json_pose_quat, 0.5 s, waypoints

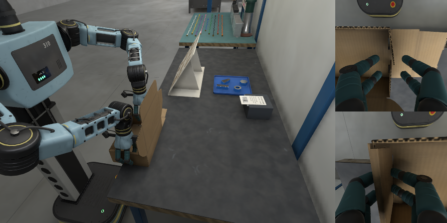R 424 -118 821, 0 -18 -98, 1 98 -18, 2, tips 19 -13 129, 19 5 124, -19 5 124, -19 -13 129. L 426 111 870, 1 0 -100, 0 100 0, 42, tips 19 28 131, 19 -30 131, -19 -27 131, -19 28 131. Base. Camera 719 -545 1435, -20 76 -62, 98 21 -6
{"right": {"position": [0.424, -0.118, 0.821], "rotation": [0.001, 0.006, 0.996, -0.089], "gripper": 0.002, "thumb": [0.019, -0.013, 0.129], "index": [0.019, 0.005, 0.124], "middle": [-0.019, 0.005, 0.124], "ring": [-0.019, -0.013, 0.129]}, "left": {"position": [0.426, 0.111, 0.870], "rotation": [0.007, -0.001, 1.000, -0.002], "gripper": 0.042, "thumb": [0.019, 0.028, 0.131], "index": [0.019, -0.030, 0.131], "middle": [-0.019, -0.027, 0.131], "ring": [-0.019, 0.028, 0.131]}, "base": [0.000, 0.000, 0.000]}

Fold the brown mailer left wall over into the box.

{"right": {"position": [0.424, -0.119, 0.812], "rotation": [-0.003, 0.005, 0.996, -0.088], "gripper": 0.000, "thumb": [0.019, 0.008, 0.117], "index": [0.019, -0.021, 0.107], "middle": [-0.019, -0.019, 0.108], "ring": [-0.019, 0.022, 0.105]}, "left": {"position": [0.385, 0.166, 0.887], "rotation": [0.004, -0.022, 0.998, -0.052], "gripper": 0.100, "thumb": [0.019, 0.058, 0.131], "index": [0.019, -0.058, 0.132], "middle": [-0.019, -0.058, 0.131], "ring": [-0.019, 0.058, 0.131]}}
